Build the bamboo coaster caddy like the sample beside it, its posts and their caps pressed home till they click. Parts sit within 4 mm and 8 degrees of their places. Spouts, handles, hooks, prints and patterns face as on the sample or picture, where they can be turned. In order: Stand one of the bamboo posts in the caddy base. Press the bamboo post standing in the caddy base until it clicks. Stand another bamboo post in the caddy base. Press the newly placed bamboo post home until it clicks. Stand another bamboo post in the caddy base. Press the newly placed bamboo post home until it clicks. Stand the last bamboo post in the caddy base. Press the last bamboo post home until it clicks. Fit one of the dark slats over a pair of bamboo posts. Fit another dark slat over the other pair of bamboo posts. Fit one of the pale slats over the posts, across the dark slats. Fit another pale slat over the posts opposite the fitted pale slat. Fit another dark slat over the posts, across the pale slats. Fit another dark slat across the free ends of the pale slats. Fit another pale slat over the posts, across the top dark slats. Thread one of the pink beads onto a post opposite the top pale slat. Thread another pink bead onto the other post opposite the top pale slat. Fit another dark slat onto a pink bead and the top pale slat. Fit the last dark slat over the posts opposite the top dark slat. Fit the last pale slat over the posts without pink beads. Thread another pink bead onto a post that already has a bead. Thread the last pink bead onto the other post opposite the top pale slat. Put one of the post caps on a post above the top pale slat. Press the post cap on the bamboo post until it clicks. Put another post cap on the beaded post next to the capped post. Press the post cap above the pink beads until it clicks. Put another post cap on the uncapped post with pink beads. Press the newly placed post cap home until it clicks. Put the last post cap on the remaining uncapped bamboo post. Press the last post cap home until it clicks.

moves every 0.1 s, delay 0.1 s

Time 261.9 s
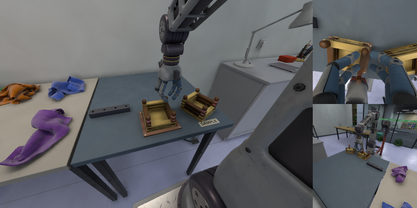C539 R511565346500600500589501545022t518482646i518519647m482518647r482481647e535466262 E480539

Rt500505500i500495500m500494500r500505500
R500501500t500505500i500495500m500494500r500505500
Rt500505500i500495500m500494500r500505500
Rt500505500i500495500m500494500r500505500
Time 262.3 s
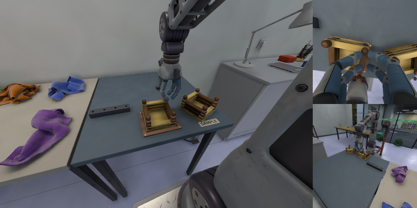C539 R511564346500600500589501545010t518487646i518514647m482511647r482487647e535466262 E480539

R500501500t500505500i500495500m500494500r500505500
R500502500t500505500i500495500r500505500
Rt500505500i500495500r500505500
R500502500t500501500i500499500m500497499r500502500
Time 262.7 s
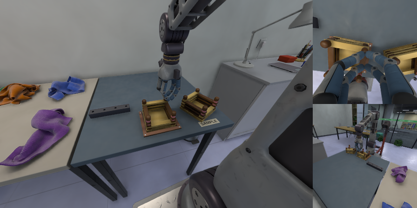C539 R511565346500600500589501545000t518494647i518508647m482506647r482492647e535466262 E480539

R500504500t500509495i500486493m500485492r500515493
R500506500t500521488i500469481m500469480r500531481
R500507500t500525485i500465476m500464475r500536475
R500510500t500532477i500455463m500455461r500545462
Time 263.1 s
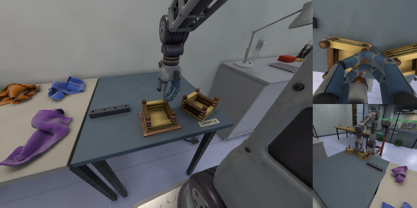C539 R511566346499600500589500545000t518496646i518506646m482504646r482494646e535466263 E480539

R500513500
R500515499
R500515499
R500515499498500499500
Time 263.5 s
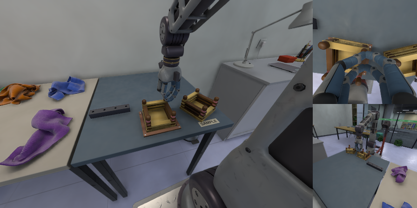C539 R517569353499600502589500545000t518498644i518506645m482503646r482494646e541469269 E480539

hold
hold
R500501498t501524484i500461472m500462469r500539470
R500488498t500495500i500492496m500493494r500508494
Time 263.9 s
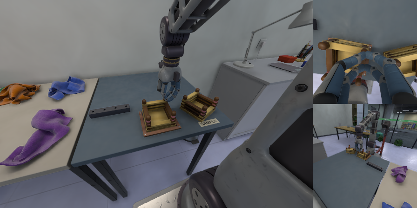C539 R517569353499600501589500545000t518497645i518506645m482503646r482494646e541469269 E480539

R498481500t500461504i500535503m500538503r500464502
R496480503t500447502i500552502m500554501r500448501
R488478508i500551502m500551501r500451501
R477475514t500476498
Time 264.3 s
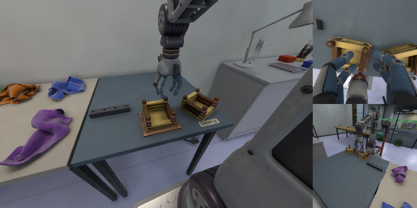C539 R509559347500600500589500545067t518456649i518539649m482539649r482460649e535466261 E480539

R468478519
R462484523
R461487524
R465489522
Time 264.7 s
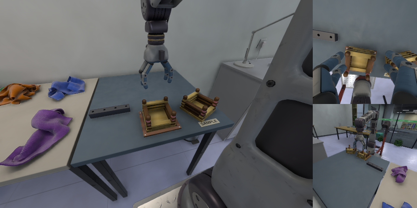C539 R495550356500600500589500545100t518442647i518558647m482557647r482443647e532467269 E480539

R474492516
R484495510
R492497504
hold
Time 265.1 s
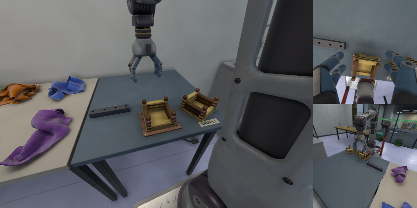C539 R485547362500600500589500545100t518442647i518558647m482558647r482443647e526469278 E480539

hold
hold
hold
hold
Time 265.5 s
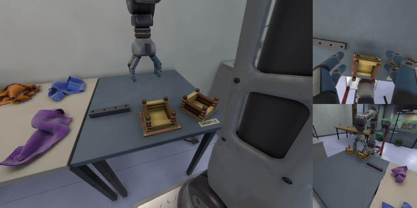C539 R485547362500600500589500545100t518442647i518558647m482558647r482443647e526469278 E480539

hold
hold
hold
hold
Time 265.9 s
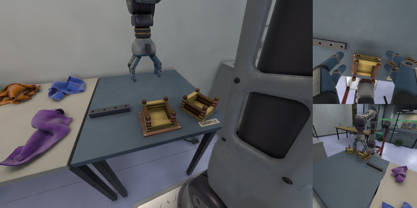C539 R485547362500600500589500545100t518442647i518558647m482558647r482443647e526469278 E480539

done
